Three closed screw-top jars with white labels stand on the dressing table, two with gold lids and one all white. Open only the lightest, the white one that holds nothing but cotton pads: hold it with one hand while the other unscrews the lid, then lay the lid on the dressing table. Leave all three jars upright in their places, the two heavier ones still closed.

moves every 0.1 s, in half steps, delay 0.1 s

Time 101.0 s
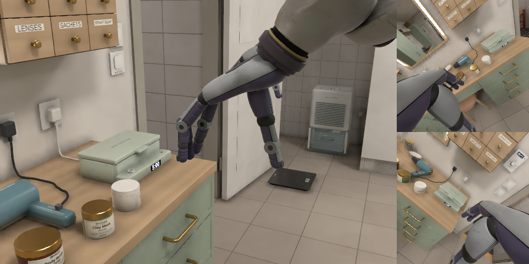C518 R536556509500600500407500537106t516488636i528615637m506616638r482616634 L511550382499600500593501463106t517512636i528385637m506384638r482384634

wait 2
Rr501490502
Rr504459498
Rr506431479
Rr505433459
Rr503461465
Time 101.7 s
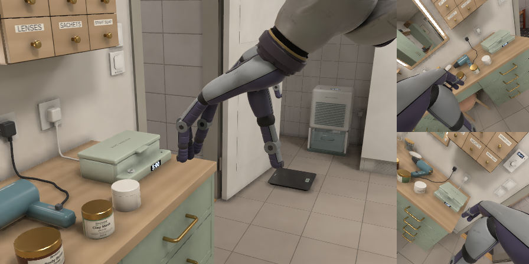C518 R536556509500600500407500537106t516488636i528615637m505616638r488547615 L511550382499600500593501463106t517512636i528385637m505384638r482384634

Rr501484475
Rr500495488
Rr500497492
L500500502
L498504508500504500500
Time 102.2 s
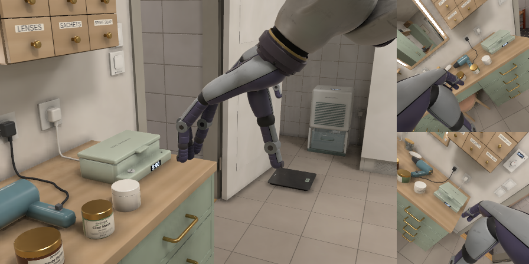C518 R536556509500600500407500537106t516488636i528615637m505616638r489531588 L511550382499600500593501463106t517512636i528385637m506384638r482384634

L497508518500512500500
L497514528500518502500
L495518540500526504500
L494524552500532504500
L490530564500538506500
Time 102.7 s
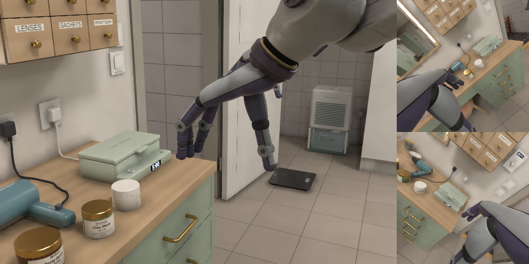C518 R536556509500600500407500537106t516488636i528615637m506616638r489531588 L510554390497600500585502448106t517512636i528385637m505384638r482384634

L488532572502542510500
L487536579504544514500
L485538583505546518500
L483540589505548524500
L481540591507548528500
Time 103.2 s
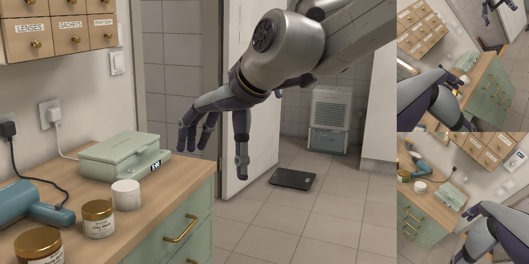C518 R536556509500600500407500537106t516488636i528615637m505616638r489531588 L506565414483598506552514415106t517512636i528385637m506384638r482384634

L477542591509546532500
L473542589509542538500
L469542585509538544500
L467542581508532548500
L464542571506526550500
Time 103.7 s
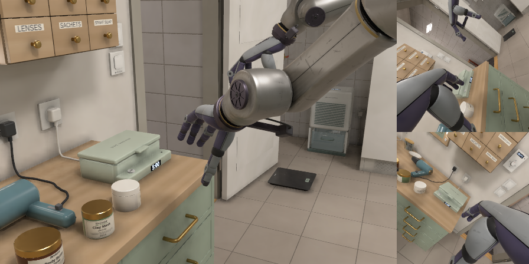C518 R536556509500600500407500537106t516488636i528615637m505616638r489531588 L497576439454586524508531405106t517512636i528385637m506384638r482384634

L464540565506520552500
L464538553504514554500
L463538543500510554500
L465536533496504552500
L469536525494500550500
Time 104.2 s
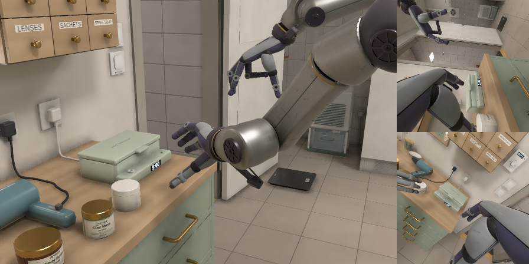C518 R536556509500600500407500537106t516488636i528615637m506616638r489531588 L486585453422554532481529406106t517512636i528385637m505384638r482384634

L475532517494496546500
L476530511491494542500
L482526505489494536500
L484522501491492532500
L488520498491492526500
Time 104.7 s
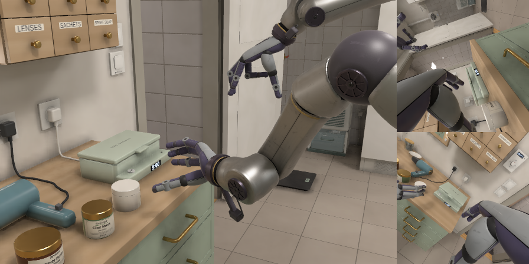C518 R536556509500600500407500537106t516488636i528615637m505616638r489531588 L480590456407526526478515404106t517512636i528385637m506384638r482384634

L492516498493494518500
L496510498494496514500
L498506498
hold
hold
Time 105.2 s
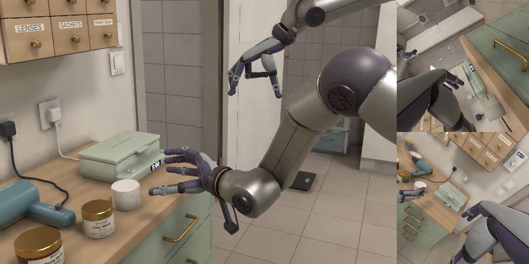C518 R536556509500600500407500537106t516488636i528615637m506616638r489531588 L478593455403514521480507402106t517512636i528385637m505384638r482384634

hold
L490512502t500495501i500505501m500505500r500505500
L476526505
L464538507t500496501i499506500m500505500r500505500
L456542507t500496500i500504500m500505500r500505500
L450544510t500489502i500504501m500503500
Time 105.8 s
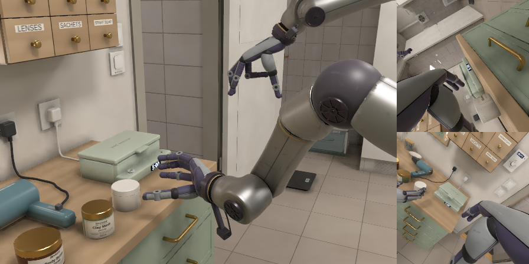C518 R536556509500600500407500537106t516488636i528615637m506616638r489531588 L472599456403515520480507402100t517507637i528392638m505390638r483390634

L446542510t500499500i500501500r500502500
L448534510500500502500t500494501i500505500m500502500
L452524510t500485501i499510501m500506500
L462514509500500500500t499500500i500499500m500501500
L472506507t500508498
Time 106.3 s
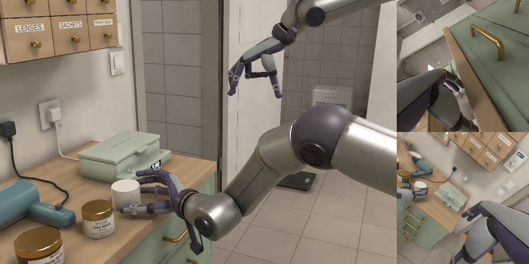C518 R536556509500600500407500537106t516488636i528615637m506616638r489531588 L458608459403514520481507402079t517493639i527400639m505396638r483392634

L484502503t500511498
hold
Lm500499500
hold
Lt506492500i500504500m500508500r499494500
Lt506476500i499511501m500516500r498483495
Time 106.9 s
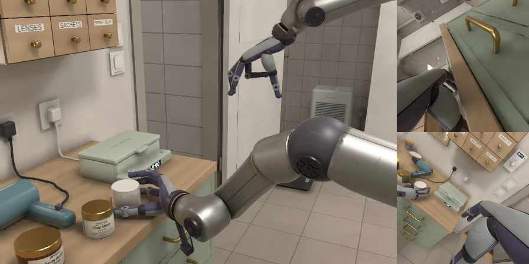C518 R536556509500600500407500537106t516488636i528615637m506616638r489531588 L455609460403514520481507402091t518502637i527395639m505395638r483391634

Lt503466501i499511501m500515500r498483495
Li499510500m500514500r499485495
Lt499475499i499507499m500513499
Lt498468495i499507499r499494498
Lt496466494i499510499r499494498
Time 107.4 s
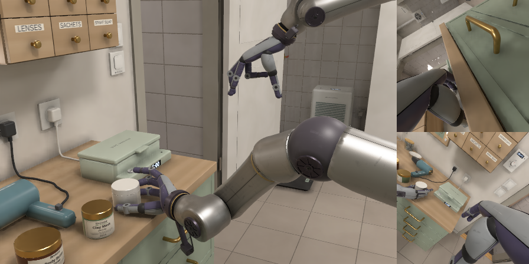C518 R536556509500600500407500537106t516488636i528615637m505616638r489531588 L455609460403514520481507402059t521480640i527405638m506404639r481370628

Li499515499m500515498
Lt498470494i498517499m500518498r500495498
Lt502470494
hold
hold
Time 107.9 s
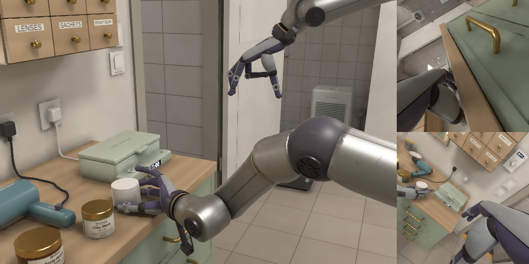C518 R536556509500600500407500537106t516488636i528615637m505616638r489531588 L455609460403514520481507402059t519480640i526405638m506404639r480363625

R482506501498506498500t500505501i500495501m500495500 L514494504500502500500
R464514501498512496500 L532488509500506500500
R446522500496520494500i500497500m500499500 L547486520500514500500
R434528498496526492500t500506501i500498500m500498500r500500499 L553486530500520500500
R430534496498528492500t500501500i500500499r500500501 L553492540500526500500
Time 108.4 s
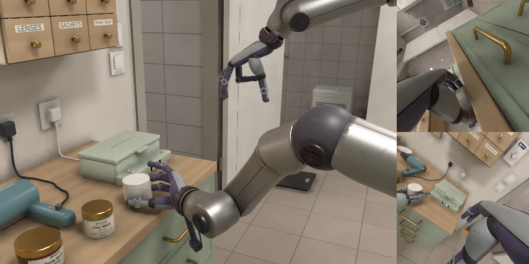C518 R525560509504600497413505550101t517494637i528610638m506612638r489531588 L465606464405514529471507404059t520480640i526405638m505404639r480363625

R434534496498528496500t500499500i500501500r500500501 L550494546500528500500
R436536494500530498500i500501500 L546498550500528500500
R438538490502530496500 L544500555500530500500
R442538488502530498500 L540502555502528500500
R446540488502530500500 L538504557502526500500
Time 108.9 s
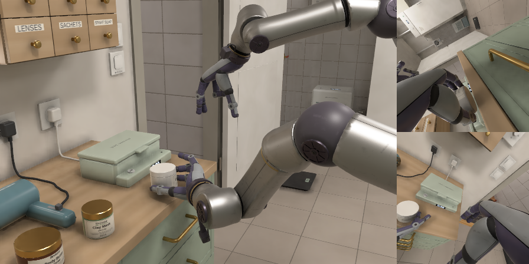C518 R508570507507600494432509572101t517493637i528610638m505610638r489531589 L478606479416514553448507415059t520480640i526405638m505404639r480363625

R451540486504530502500 L536506559500522500500
R453540486506530502500 L534506559500518500500
R459540483506530502500 L532508557500514500500
R463540481506530504500 L526508551500510500500
R469536483506526504500 L519508537
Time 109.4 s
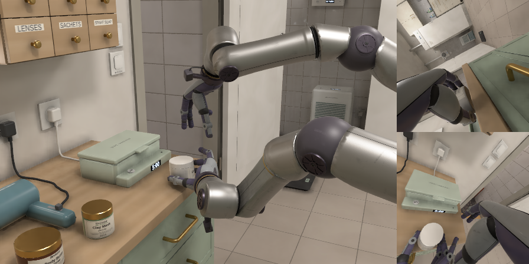C518 R496581502503600497455505589101t517493637i528610638m506610638r489531589 L487608495425514565435507424059t520480640i526405638m506404639r480363625

R475532485506522504500 L513508528500504500500
R484524487504518504500 L506506514
R490518490504514504500
hold
R498502500 L500500500
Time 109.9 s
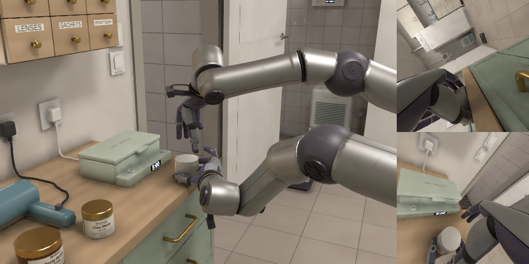C518 R491587500500600500469500595101t517493637i528610638m506610638r489531589 L489609499426514566434507425059t520480640i526405638m505404639r480363625

hold
hold
R498510502500502500500t500503500i500497500m500497500
R496522506500504500500t500508500i499491500m500492500
R494532508500506500500t500512500i499488500m500488500
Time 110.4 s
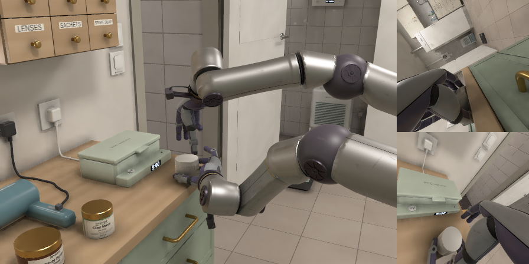C518 R491590500500600500471500596094t517496637i528606638m506607638r489531589 L489609499426514566434506425059t520480640i526405638m505404639r480363625

R494536508500506500500t500511500i499489500m500488500
R496540506500506500500t500511500i499489500m500488500
R498536504500508500500t500511500i499489500m500488500
R498526502t500510500i499489500m500488500
R498520500500504500500t500509500i499488500m500488500
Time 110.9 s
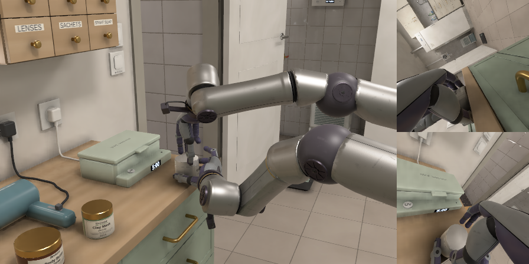C518 R490599502500600500476500597059t516512637i526588638m505587638r489531589 L489609499426514566434506425059t520480640i526405638m506404639r480363625

R500512500t500499500i500500499m500499500
R500508500500498500500t502516498i500495499m500495498r500499497
R500502502500486500500t504532494i499487497m500488495r500498495
R500500502500472500500t504542489i498480496m500481493r500498495
R498498502500452500500r500499495
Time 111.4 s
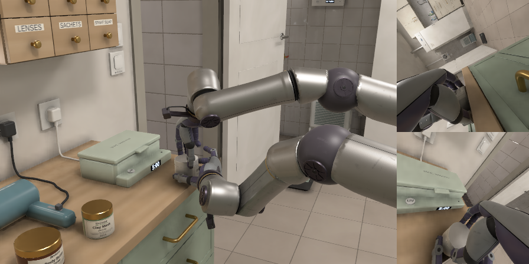C518 R490600502500600500470500595053t517515637i526586637m506583637r489529585 L489609499426514566434507425059t521480640i526405638m505404639r480363625

R498498500500432500500t501542488i498476495m500480494r500499495
R500498498500424502500t498542488r500499495
R500496498498424502500t496542488r500499495
R500496500498426502500r500499495
R500496500498432502500r500499495
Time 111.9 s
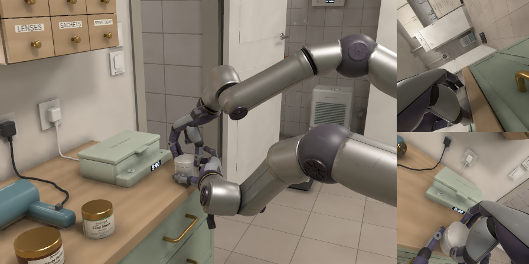C518 R490600502501600500420501560052t518516637i526586638m505583637r489527577 L489609499426514566434507425059t521480640i526406638m506405639r480363625

R500498502498440500500
R500498502500444500500m500479493r500500496
R500498502500444500500
R500498502500444500500
R500498500498444500500
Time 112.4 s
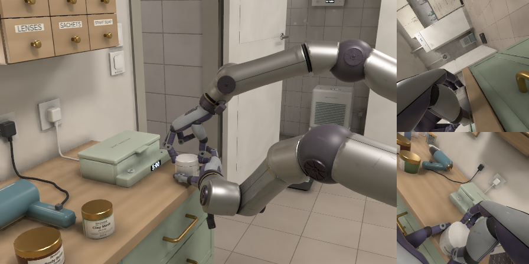C518 R490600502501600500400501508052t517516637i526585638m506583638r489527571 L489609499426514566434506425059t520480640i526406638m505404639r480363625

R502498498498462502500
hold
hold
hold
Rt501534492i499481497m500483495r500501499
Rt500513498i500493499m500493498r500501500
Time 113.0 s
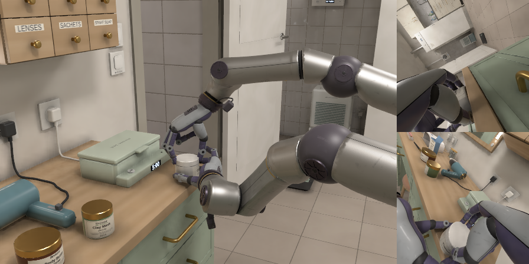C518 R490600502499600500401499486052t516516637i526586638m505584638r489527570 L489609499426514566434506425059t520480640i526406638m506404639r480363625

Rt500499500i500501500m500501500r500500501
Rt500499500r500499501
Rt500499500i500501500m500501500
Rt500499500i500501500m500501500
Rt500495500i500504500m500504500r500500502
Rt500491500i501510500m500510500r500501509
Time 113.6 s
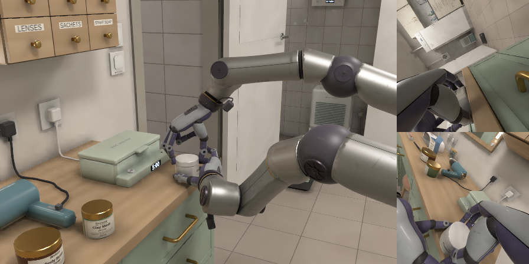C518 R490600502500600500401500486060t516512637i526590638m505588638r489527572 L489609499426514566434506425059t520480640i526406638m506404639r480363625

Rt500494500i501511500m500511499r500501510
R500500500t500496500i500505500m500506500r500502510
R500500502500502498500i500498500m500501500r500503508
R500502502500518498500m500498500
R500502500500536500500i500497500r500502504
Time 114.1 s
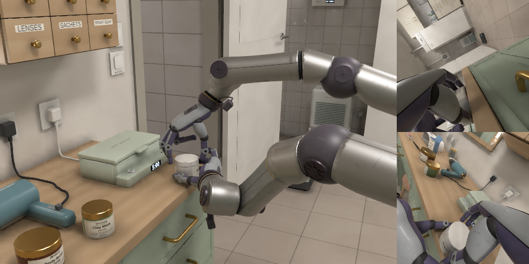C518 R490600502500600500401500488073t517508637i527597638m506597638r489530585 L489609499426514566434506425059t520480640i526406638m506404639r480363625

R502498500502548500500t500498500
R500498498502552500500t500501500
R498498496500554502500t500501500
R498500496500556502500
R498500498502558500500
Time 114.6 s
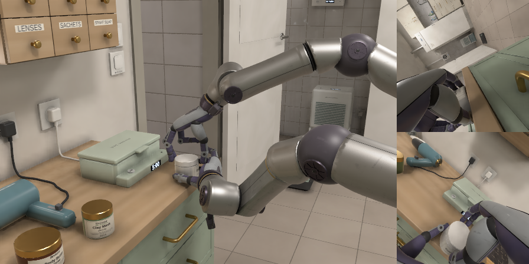C518 R490600502501600499406501535072t517507637i527596638m505596638r489531588 L489609499426514566434507425059t520480640i526406638m505404639r480363625

R498500498502560500500
R498500498502568502500
R498500500502580500500
R498500500500580500500
R500502500500566500500
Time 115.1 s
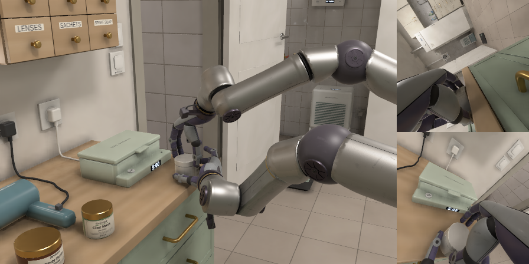C518 R490600502500600500447500585072t517507637i527596638m505596638r489531588 L489609499426514566434507425059t520480640i526406638m505404639r480363625

R500502500502548498500
R502502498502524498500
R502502496
hold
hold
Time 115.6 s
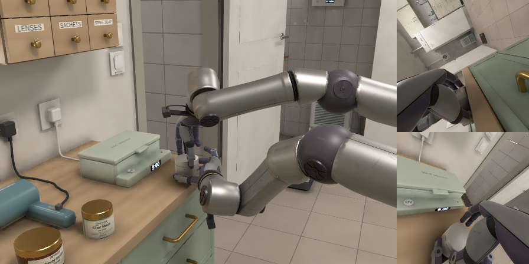C518 R490600502500600500474500597072t517507637i527596638m505596638r489531588 L489609499426514566434507425059t520480640i526406638m506404639r480363625

hold
Rt500501500i500499500m500499500
Rt500507500i499493500m500493500
Rt500512500i499488500m500488500
Rt500512500i499488500m500488500
Rt500498500i500501500m500488500
Rt500510499i500495499m500498499r500499499
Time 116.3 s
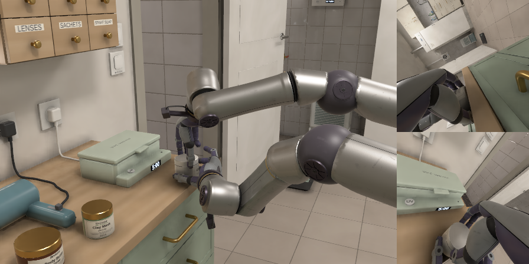C518 R490600502500600500474500597057t517513637i526588638m506585638r489531588 L489609499426514566434507425059t520480640i526406638m505404639r480363625

Rt502527495i499487498m500492496r500499495
Rt503543489i498479496m500485494r500498495
Rt503541489i498478496m500483494r500499495
R500498502500486500500t503542488i498474495m500479493r500499495
R500498502500468500500r500499495
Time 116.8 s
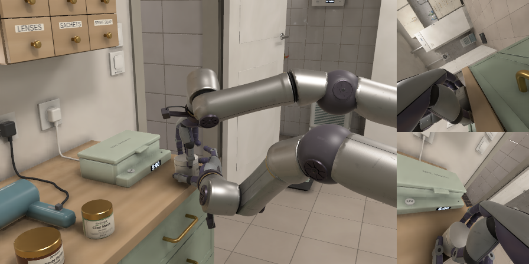C518 R490600501500600500472500596053t517517636i526588638m505584637r489529582 L489608499426514566434507425059t520480640i526406638m505404640r480363625

R500498502498444500500r500499495 L502502500500500500500
R500496500498422500500r500499495
R502496500498420502500r500499495
R502496500500426502500r500500495
R502496500500432500500
